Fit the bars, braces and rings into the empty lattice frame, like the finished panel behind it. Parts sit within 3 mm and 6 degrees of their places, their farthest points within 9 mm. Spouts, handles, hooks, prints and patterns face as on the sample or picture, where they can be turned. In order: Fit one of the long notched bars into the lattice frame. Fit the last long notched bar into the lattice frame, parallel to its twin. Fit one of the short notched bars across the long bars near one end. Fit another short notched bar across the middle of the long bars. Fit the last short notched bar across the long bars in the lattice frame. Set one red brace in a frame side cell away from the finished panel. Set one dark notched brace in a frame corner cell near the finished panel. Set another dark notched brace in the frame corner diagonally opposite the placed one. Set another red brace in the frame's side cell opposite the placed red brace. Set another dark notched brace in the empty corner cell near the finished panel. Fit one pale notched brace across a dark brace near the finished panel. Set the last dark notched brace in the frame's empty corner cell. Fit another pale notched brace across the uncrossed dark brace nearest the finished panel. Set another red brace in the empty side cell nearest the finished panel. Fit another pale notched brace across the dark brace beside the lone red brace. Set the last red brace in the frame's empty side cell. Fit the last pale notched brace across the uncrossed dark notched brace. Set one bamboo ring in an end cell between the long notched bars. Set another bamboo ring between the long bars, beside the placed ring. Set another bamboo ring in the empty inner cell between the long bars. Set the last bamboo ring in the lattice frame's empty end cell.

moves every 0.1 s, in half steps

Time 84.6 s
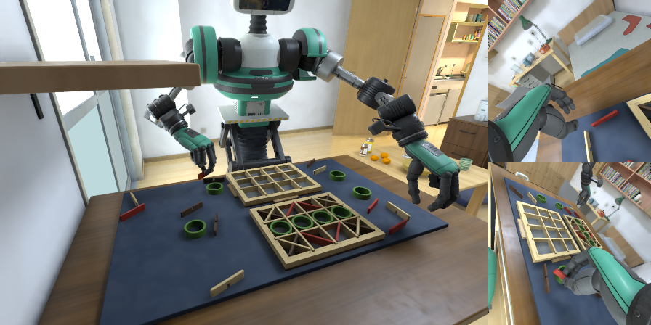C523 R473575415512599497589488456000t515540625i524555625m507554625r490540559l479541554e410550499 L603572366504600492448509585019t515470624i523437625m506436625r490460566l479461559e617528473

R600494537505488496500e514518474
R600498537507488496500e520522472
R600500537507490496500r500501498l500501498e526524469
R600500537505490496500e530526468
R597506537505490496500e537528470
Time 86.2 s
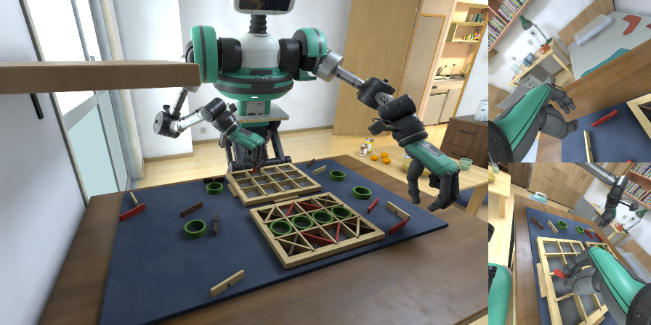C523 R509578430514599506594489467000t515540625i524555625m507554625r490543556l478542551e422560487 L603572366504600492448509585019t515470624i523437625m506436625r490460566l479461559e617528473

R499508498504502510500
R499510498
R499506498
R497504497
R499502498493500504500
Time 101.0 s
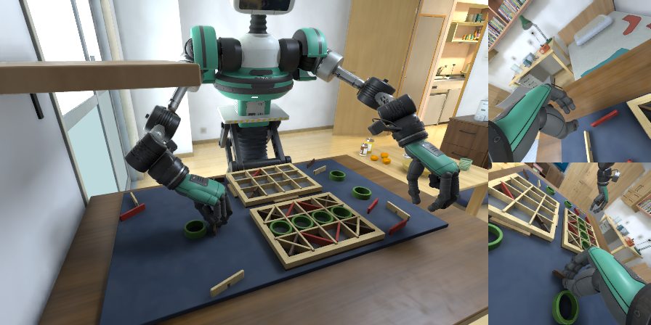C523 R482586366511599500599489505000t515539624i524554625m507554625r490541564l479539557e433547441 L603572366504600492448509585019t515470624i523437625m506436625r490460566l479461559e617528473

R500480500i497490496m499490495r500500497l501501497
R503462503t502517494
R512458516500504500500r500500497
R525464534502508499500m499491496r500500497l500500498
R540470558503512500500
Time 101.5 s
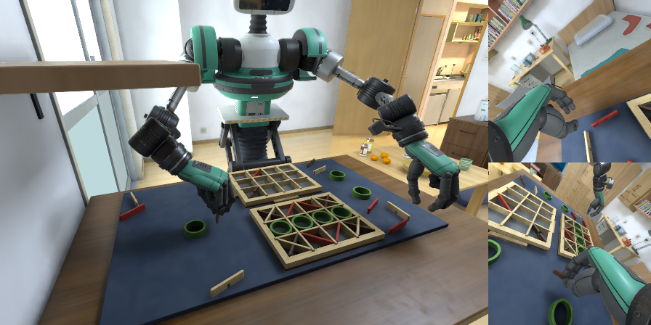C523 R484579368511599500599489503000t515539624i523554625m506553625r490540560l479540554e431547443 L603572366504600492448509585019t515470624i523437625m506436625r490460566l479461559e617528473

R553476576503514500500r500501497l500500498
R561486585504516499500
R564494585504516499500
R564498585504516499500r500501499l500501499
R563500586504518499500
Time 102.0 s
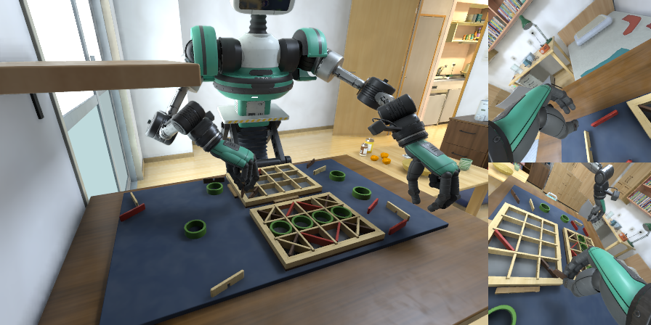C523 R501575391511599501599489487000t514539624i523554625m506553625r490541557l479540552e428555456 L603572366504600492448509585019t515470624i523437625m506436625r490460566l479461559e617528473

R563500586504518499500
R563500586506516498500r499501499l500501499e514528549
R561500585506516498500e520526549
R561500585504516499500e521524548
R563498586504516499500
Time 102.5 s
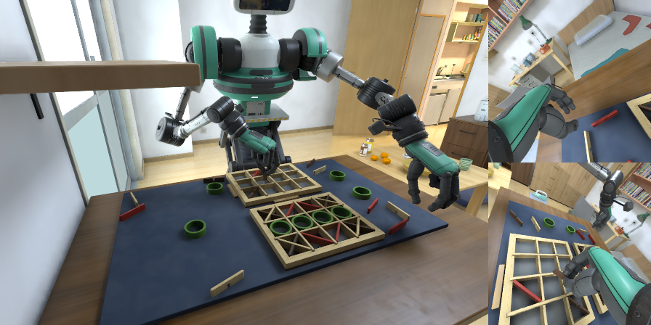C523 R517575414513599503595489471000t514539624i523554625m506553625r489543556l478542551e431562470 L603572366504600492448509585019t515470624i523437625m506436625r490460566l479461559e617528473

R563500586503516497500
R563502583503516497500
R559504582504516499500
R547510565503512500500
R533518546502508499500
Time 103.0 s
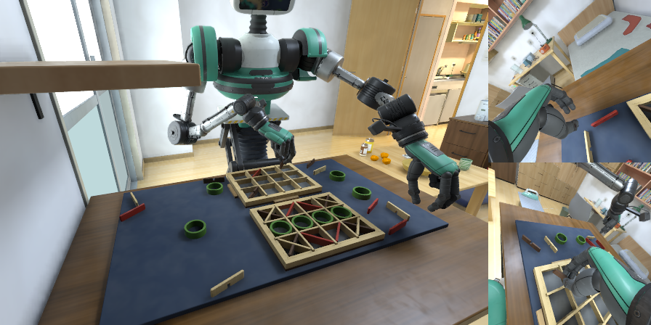C523 R533576436514599504590489458000t514539624i523554625m506553625r489543556l478542551e438566482 L603572366504600492448509585019t515470624i523437625m506436625r490460566l479461559e617528473

R517514522502506499500
R504506507500502500500
hold
hold
R502504499501492504500
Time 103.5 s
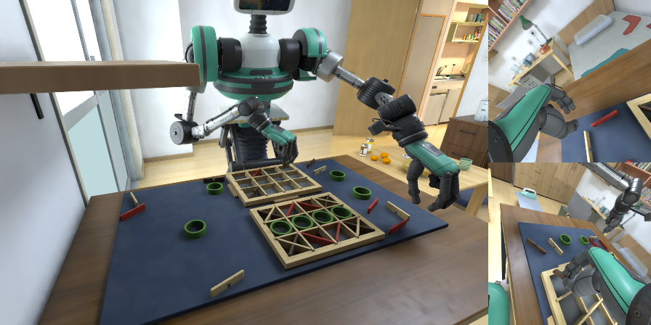C523 R535578439515599504589488456000t514539624i523554625m506553625r489543556l478542551e439567485 L603572366504600492448509585019t515470624i523437625m506436625r490460566l479461559e617528473

R503510500502486509500
R503510500501488507500
R502510499
R497506497t501517493i499490497m499490495
R496504495
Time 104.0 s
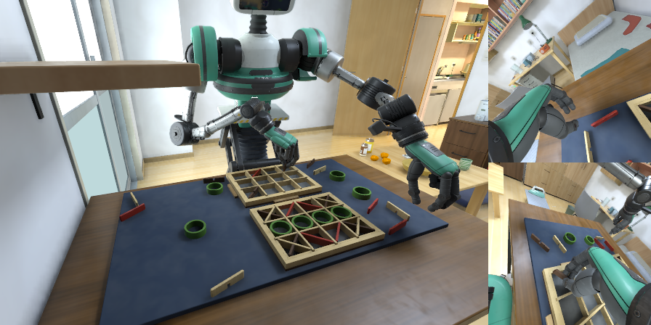C523 R535581438510599506592493463000t514539624i523554625m506553625r489543556l478542551e440567481 L603572366504600492448509585019t515470624i523437625m506436625r490460566l479461559e617528473

R499504498493502504500
R501504502487502506500
R503506503487500506500
R501508504490500506500
R500508503
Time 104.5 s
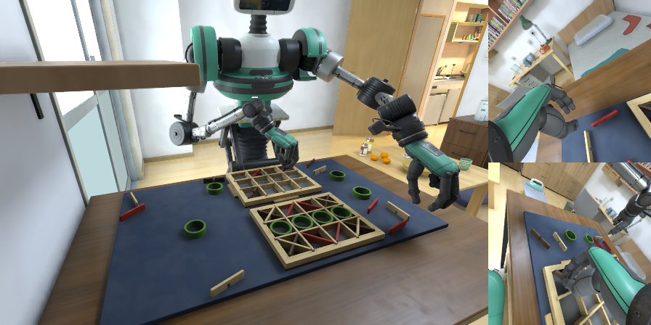C523 R535582438506600498593493463000t514539624i524553626m505553625r489543556l478542551e440567482 L603572366504600492448509585019t515470624i523437625m506436625r490460566l479461559e617528473

hold
hold
hold
R500506500502500499500
R500510500
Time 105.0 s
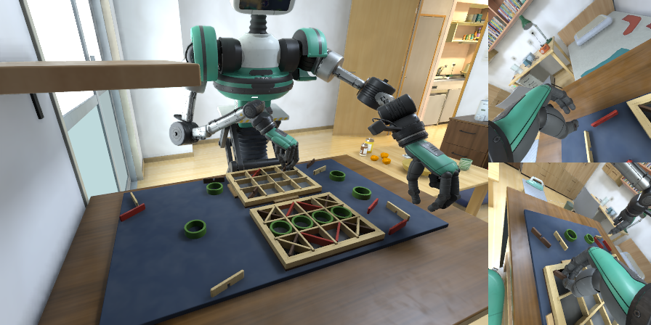C523 R535583438505600497592494462000t514539624i524553626m505553625r489543556l478542551e440567482 L603572366504600492448509585019t515470624i523437625m506436625r490460566l479461559e617528473

R500514500502500499500
R500514500
R498514501
R497514500
hold
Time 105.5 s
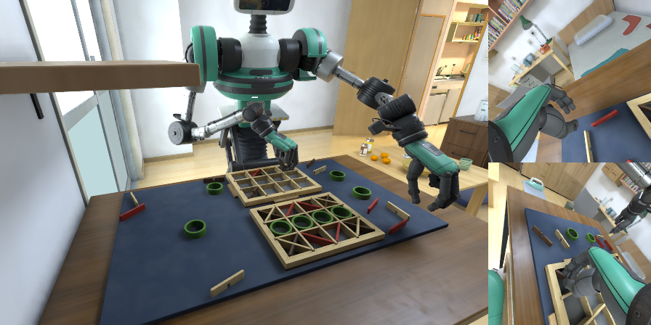C523 R535585439507600497592493463000t514539624i524553626m505553625r489543556l478542551e438566483 L603572367504600492448509585019t515470624i523437625m506436625r490460566l479461559e617528473

hold
hold
R500504500t501509497i498495498m500496498e507502505
R502498499t500501500i500500501m500501500
R502498499t500499500i500501500
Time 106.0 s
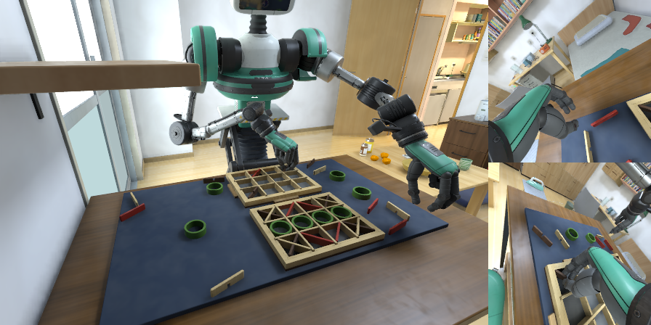C523 R535585439506600497592493463000t514538624i524554626m505553625r489543556l478542551e439567483 L603572366504600492448509585019t515470624i523437625m506436625r490460566l479461559e617528473

Rt500499500i500502500m500502500
Rt500498500i501505500m500502500
Rt500498499i500503499m500503500
Rt500496500i500505499m500507500r500500503l500499503
Rt501497500m501508500r500499504
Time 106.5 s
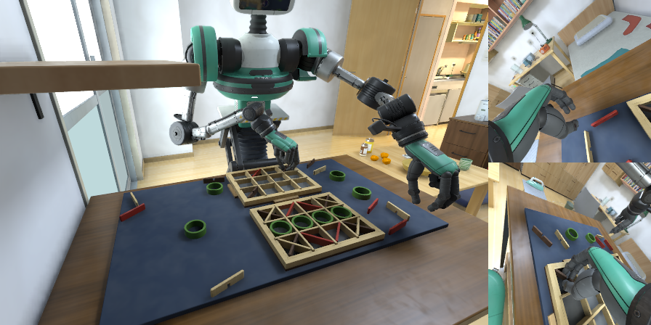C523 R535585439506600497592493463009t514534624i524559625m505556624r490542558l478541552e439567483 L603572366504600492448509585019t515470624i523437625m506436625r490460566l479461559e617528473

Rm501508501r500498507l501498506
R500496500m501507502l501499503 L494500500
R500476500m501506502r500501503 L472506495499500498500
R497456497t500497500i499503500m501508501r500500502l500500502 L445512489497500497500
R487454488500506500500m500502500r500500502 L434512486496500498500
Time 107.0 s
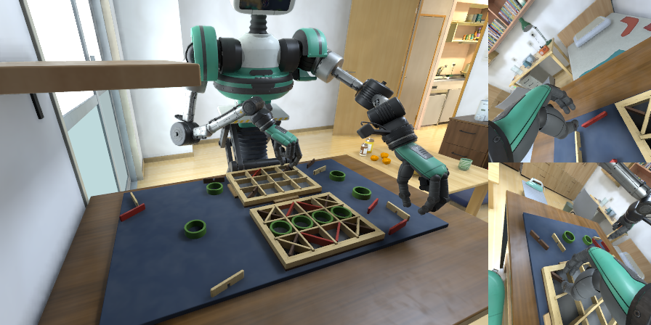C523 R535579438506600497592493462018t515532624i524562625m507567626r490541564l478540557e441567482 L595573365505599490449511585019t515470624i523437625m506436625r490460566l479461559e614529471

R472466474500514500500m499499499 L436510487496500498500
R453482459500526500500i500501500m499497500r500500501l500500502 L459508493
R437494446500534500500r500499501
R428500443500538500500l501500501
R427500444500538500500
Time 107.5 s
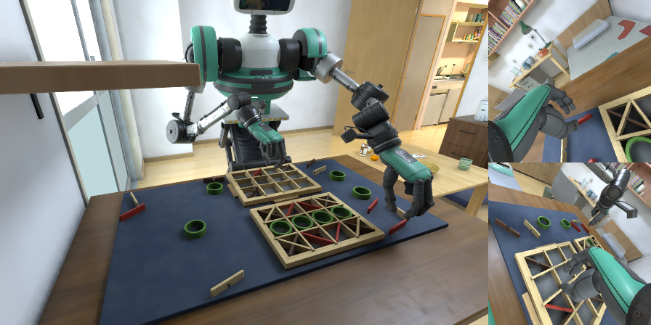C523 R522575427506600496581493441019t515530624i523564625m506564626r490540566l478539559e436566483 L588575363506599489448512585019t515470624i523437625m506436625r490460566l479461559e610531468

R425500449500538500500
R425500451498538501500e486496526
R425500454498538501500e488496526 Le504494499
R425500457498538501500
R423500461498538501500
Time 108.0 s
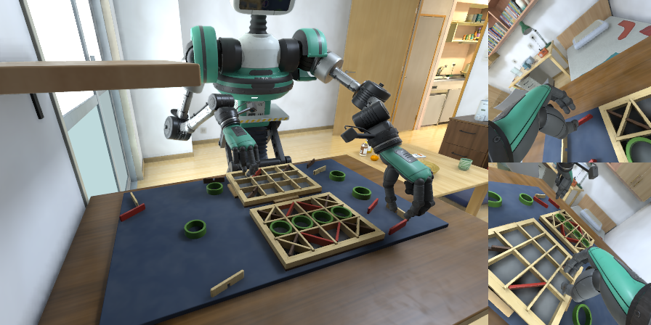C523 R500575412504600493552492415019t515530624i524564625m506564626r490540566l479540559e431564490 L589574363506599489449512585019t515470624i523437625m506436625r490460566l479461559e610530468

R423500467501538502500
R421498468501538502500
R423500470498538501500
R421500474498538501500
R419500478498538501500
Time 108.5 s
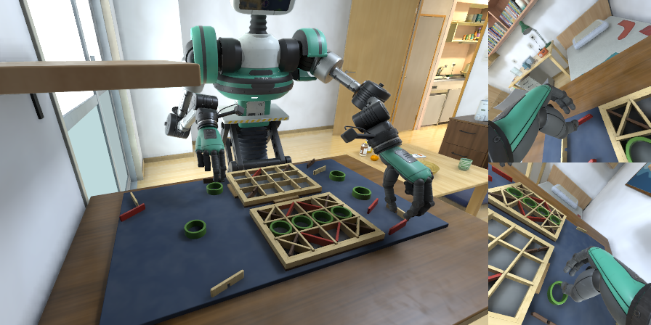C523 R481575405502600492523492403019t515530624i524564625m506564626r490540566l479540559e429563496 L589575363506599489449512585019t515470624i523437625m506436625r490460566l479461559e610530468

R419500481498538501500
R419500484498538501500
R419500486501538502500
R417498491501538502500
R417498493500538503500
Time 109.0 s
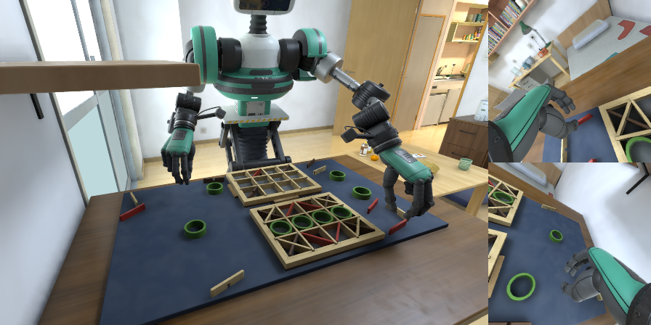C523 R456575400499600492485492402019t515530624i524564625m506564626r490540566l479540559e431563500 L589575363506599489449512585019t515470624i523437625m506436625r490460566l479461559e610530468

R417500496498538501500
R415500500500538500500
R413500504501538502500
R412500506500538503500
R413500507498538501500
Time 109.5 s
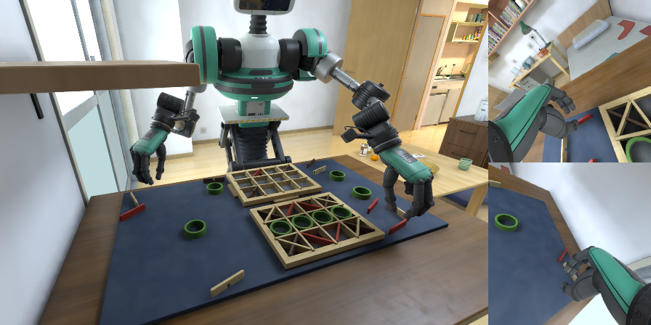C523 R433575400496600492451491413019t515530624i524564625m506564626r490540566l479540559e433563503 L589575363506599489449512585019t515470624i523437625m506436625r490460566l479461559e610530468

R411500511500538500500
R410498516501538502500
R410498518500538503500e497500497
R414498520500538503500e496498498
R431498518501530502500
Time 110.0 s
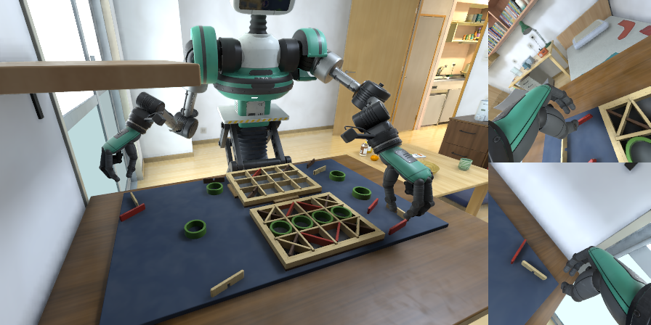C523 R411575404494600494427491433019t515530624i524564625m506564626r490540566l479540559e434564502 L589575363506599489449512585019t515470624i523437625m506436625r490460566l479461559e610530468

R452498515501520502500
R475500508
R491498502498504501500
hold
R502498499500500500500
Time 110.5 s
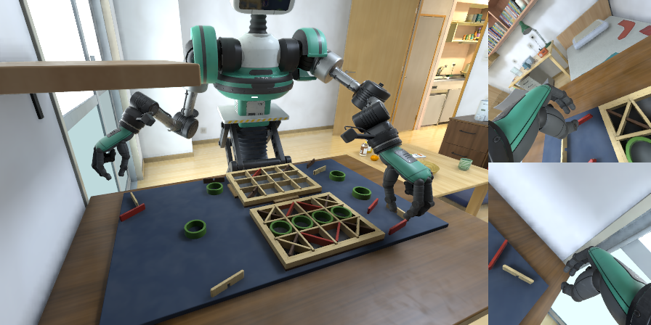C523 R404574406493600494420491440019t515530624i524564625m506564626r490540566l479540559e435564502 L589575363506599489449512585019t515470624i523437625m506436625r490460566l479461559e610530468

hold
L500500500
L501508502499498498500
L501518502
L501524502
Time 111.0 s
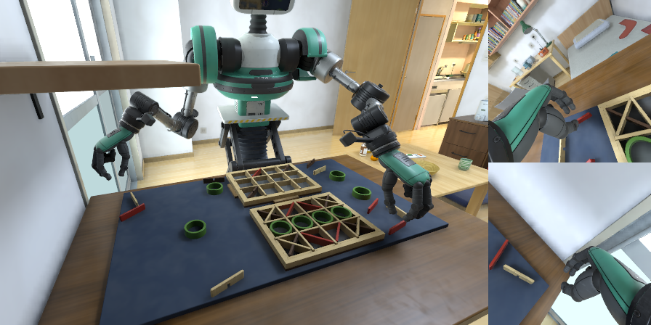C523 R405574406493600495421491440019t515530624i524564625m506564626r490540566l479540559e434564502 L589577364506599489448513584019t515470624i523437625m506436625r490460566l479461559e610531468

L503524500
L503524500
L501524502
L500522503
L500516500t500497500i500501501m500503500
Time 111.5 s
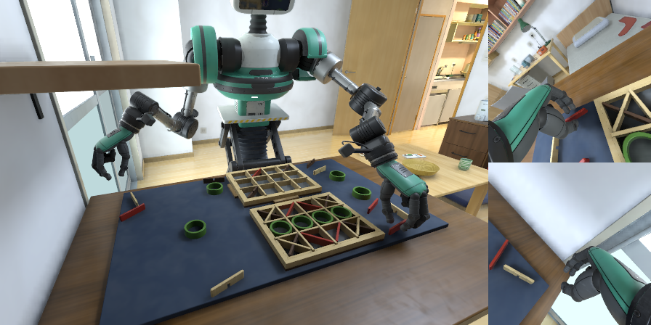C523 R405574406493600495421491440019t515530624i524564625m506564626r490540566l479540559e434564502 L589584364506599489448513584019t515470624i523437625m506436625r490460566l479461559e609533469

L500508500t500495500i500504501m500505500
L500504500t500495500m500505500
Lt500495500i500507500m500505500
Lt500495500i500507499m500505500
Lt500495500i500507499m500505500
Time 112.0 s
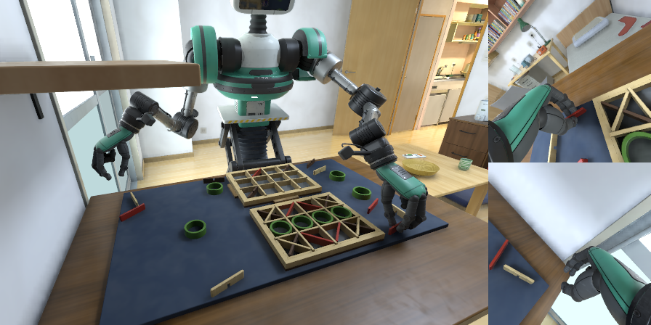C523 R405574406493600495421491440019t515530624i524564625m506564626r490540566l479540559e434564502 L589585364506599489448513584005t515464625i524444626m506443626r490460566l479461559e608534469

Lt500495500i500506500m500505500
Lt500496499i500502500m500502499
Lt501489496i499505498m500504497r500500498l500500498
L500498500t502482492i497509495m500507495r500500497
L500480500t503479491m500509495l501500497
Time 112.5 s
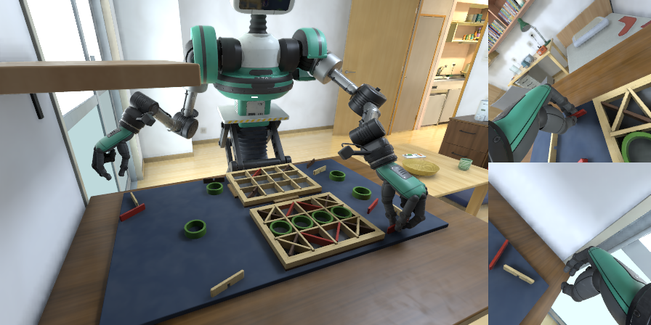C523 R405574406493600495421491440019t515530624i524564625m506564626r490540566l479540559e434564502 L589584364506599489448513584000t515461624i523447626m506446625r490460564l479461558e608534469

L498462501t503478491i498510495m499511495r500500497
L482458510500506500500t502480492r500500497l501499498
L462464523502516499500l500500498
L437470537502526496500r500500497l500500498
L418476549502534496500e516496512
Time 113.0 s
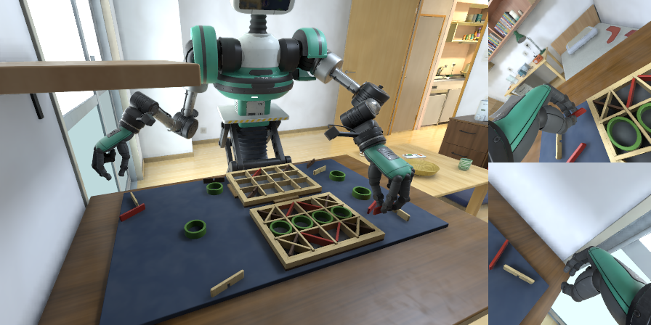C523 R405574406493600495421491440019t515530624i524564625m506564626r490540566l479540559e434564502 L579575369507599488460514591000t515461624i525447626m506446625r490460560l479461554e611532470

L406486554503538497500t502480492r500499497l500499498e512498511
L406494554503538497500e507502508
L403500553502538496500e500506506
L404502555502538496500i496512495r500499498l500499498e497508503
L404500555500538497500e494508500
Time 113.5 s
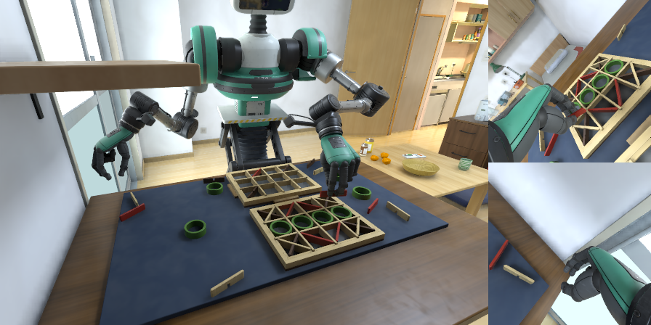C523 R405574406493600495421491440019t515530624i524564625m506564626r490540566l479540559e434564502 L556573382507599487491514599000t515461624i525447626m506446625r490459557l478459552e613533472

L404502555500538497500e490508495
L406500554500538497500t503480492r499498499
L406500554502538496500
L406502554502538496500
L410504552500536497500
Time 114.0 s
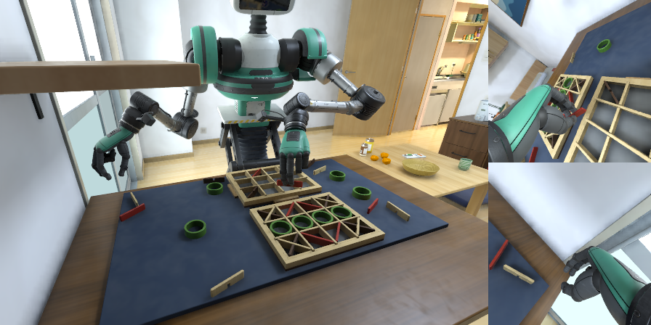C523 R405574406493600495421491440019t515530624i524564625m506564626r490540566l479540559e434564502 L528574398506599485530513595000t515461624i524447626m506446625r490457556l478459551e608535470

L428512542499528498500
L450518528499520498500
L474512515500512500500
hold
hold
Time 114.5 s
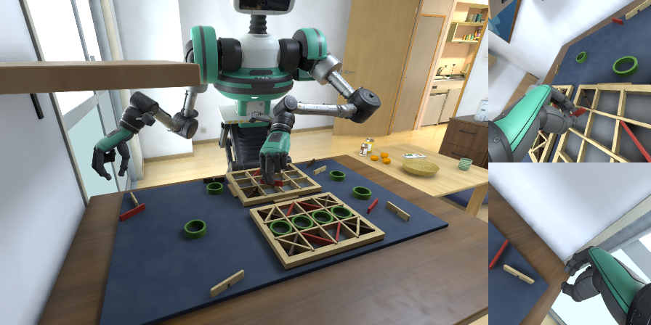C523 R405574406493600495421491440019t515530624i524564625m506564626r490540566l479540559e434564502 L519577403505599484542513590000t515461624i524447626m506446625r490457556l478459551e604538469

hold
L500506500502502496500
L498510501502504490500e495492488
L497510500
L499510498
L497508503
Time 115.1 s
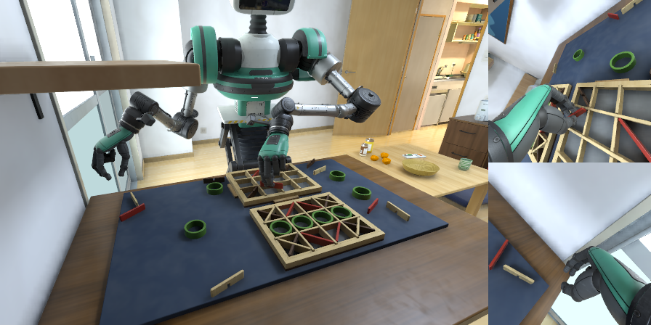C523 R404574406493600495421491440019t515530624i524564625m506564626r490540566l479540559e434564502 L518579403509598484544510589000t515461624i524447626m506446625r490457556l478459551e603537467

L495504504
L498502501504500507500
L502504499506500513500
L506508498506500513500
L504508499505500512500
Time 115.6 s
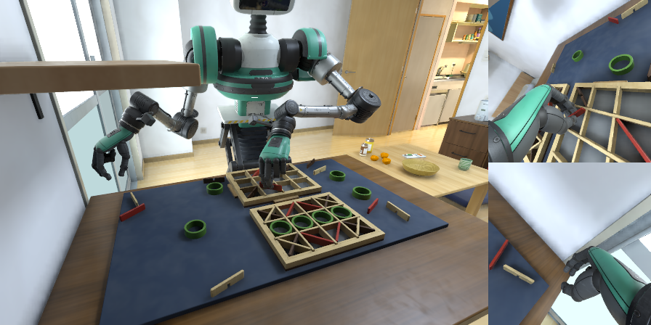C523 R405574406493600495421491440019t515530624i524564625m506564626r490540566l479540559e434564502 L518580403502599488543510590000t515461624i524447626m506447625r490457556l478459551e605538469

L503506500
hold
L500504500
hold
hold
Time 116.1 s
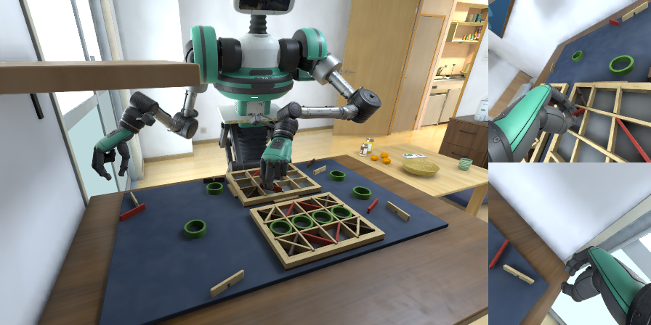C523 R405574406493600495421491440019t515530624i524564625m506564626r490540566l479540559e434564502 L518581403499599489543511590000t515461624i524447626m506447625r490457556l478459551e605538470

L500506500m500509496
R500500500 L502512499
L502514499
L500514500
L501514502
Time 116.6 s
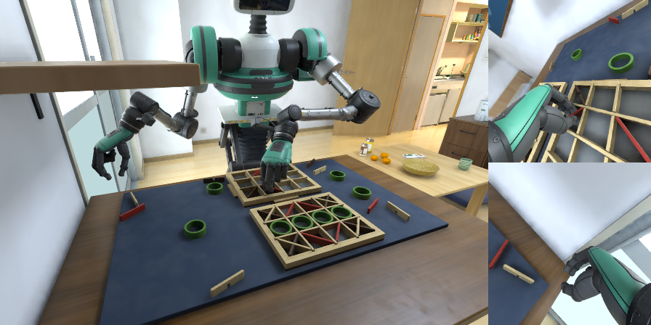C523 R405574406493600495421491440019t515530624i524564625m506564626r490540566l479540559e434564502 L518583403499599489543511590000t516461624i524447626m507446625r490457556l478459551e605539471

L501512502
L501510502
hold
L501510502
hold
Lt502485495i498510496m499508497
L500504500t501495499i499503499m499503499
L500498500t500501500i500499500m500499500
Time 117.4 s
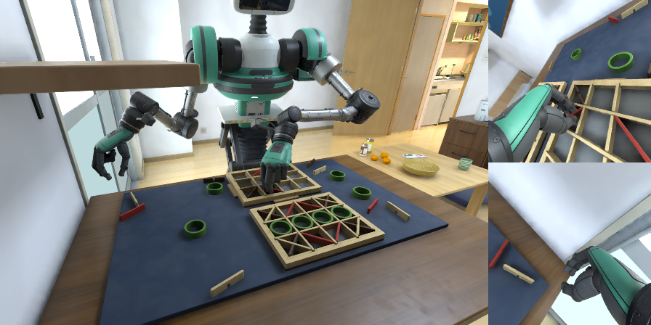C523 R405574406493600495421491440019t515530624i524564625m506564626r490540566l479540559e434564502 L518584403499599489543511590000t515461624i524447626m507446626r490457556l478459551e605539471

L500498500t500501500
Lt500501500i500498500m500498500
Lt500502500i500498500m500498500
Lt500505499i500493499m500494499r500501501l500501501
Lt500505500i500495500r500501502l501502503
Lt500502500i500496500m500497500r500502506l501502505
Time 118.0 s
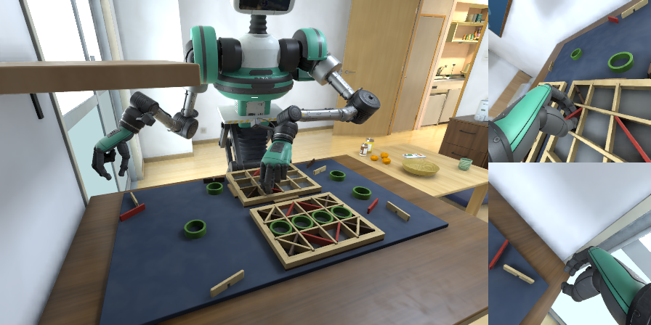C523 R405574406493600495421491440019t515530624i524564625m506564626r490540566l479540559e434564502 L518584403499599489543510590011t515467624i523442625m507440625r490458557l478460552e605539471

L500494500m499499500r500501504
L500476500i500497500r500501507
L497456500t500501500i500496500m499499500l500500502
L484454506500494500500i500498500m500499500r500501504e491488481
L467466513501486502500i501500500l500500502
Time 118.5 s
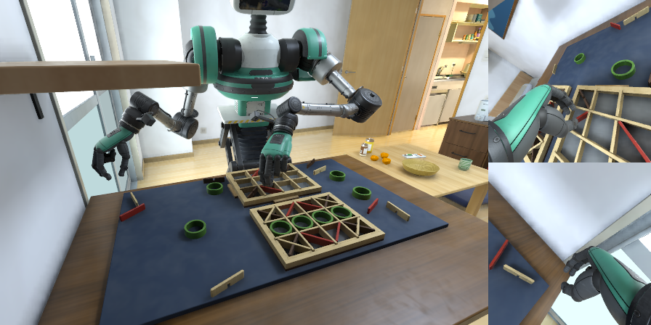C523 R405574406493600495421491440019t515530624i524564625m506564626r490540566l479540559e434564502 L517576404499599489542511590015t515468624i524437625m506439625r490460565l478461557e605537469

L445482525501478502500i500501500r500500501
L426494534498472501500l501500502
L415498537498468501500
L415500537498466501500
L418500537498466501500e398520484
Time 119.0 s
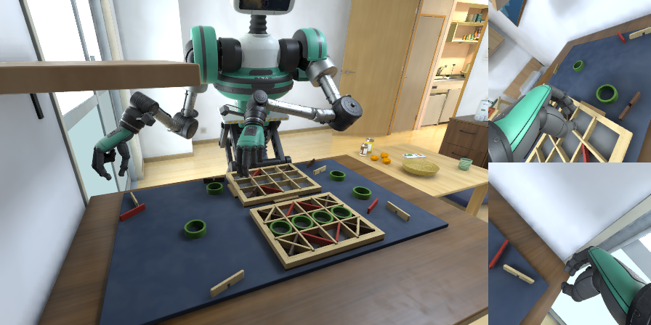C523 R405574406493600495421491440019t515530624i524564625m506564626r490540566l479540559e434564502 L500574411499599489520511597015t515468624i524438625m506438625r490460566l479461559e585545463

L418500537498468501500e397510486
L418502537498468501500e396494482
L420506536498468501500e397492489
L436512527498474501500e416498502
L456516520498482501500
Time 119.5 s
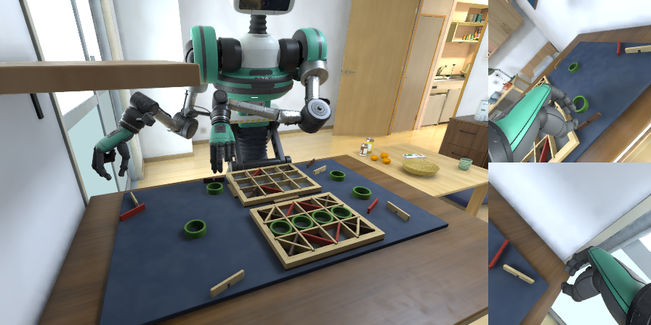C523 R404574406493600495421491440019t515530624i524564625m506564626r490540566l479540559e434564502 L479575420501599488490513599015t515468624i524438625m506438625r490460566l479461559e558545460

L478512511
hold
hold
hold
L501506502
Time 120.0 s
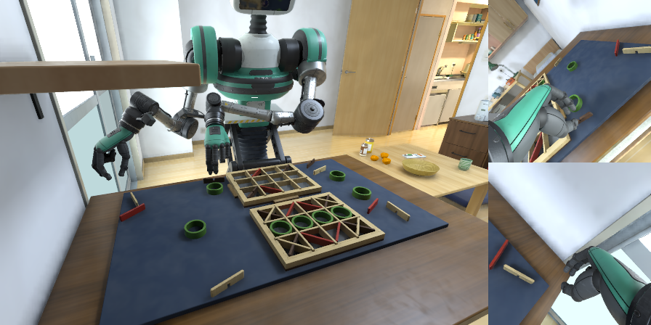C523 R405574406493600495421491440019t515530624i524564625m506564626r490540566l479540559e434564502 L475578422502599487484513598015t515468624i524438625m506438625r490460566l479461559e555545461

L501514504503500500500
L501520504
L501524502
L502524499
L500520500t500498500i500502500m500502500
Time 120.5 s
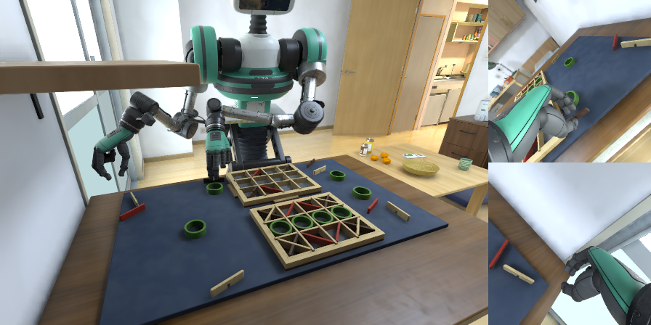C523 R405574406493600495421491440019t515530624i524564625m506564626r490540566l479540559e434564502 L475583422502599488484512598015t515468624i524438625m506438625r490460566l479461559e555547463

L500514497t500495500i500505500m500505500
L502510496
Lt500496500i500505500m500505500
Lt500496500i500505500m500505500
Lt500496500i500505500m500505500
